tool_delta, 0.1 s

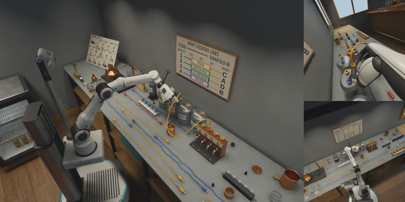R 175 990 1270, 75 66 2, 3 0 -100, 3, tips 24 49 154, 25 83 157, 9 64 88, -14 61 79, -31 59 71. Base. Camera 2029, -4 61 79, 100 6 0

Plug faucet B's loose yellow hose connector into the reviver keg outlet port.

R514501524498502498497t501510495i502490495m500500500r500500500l501501500 B500500500
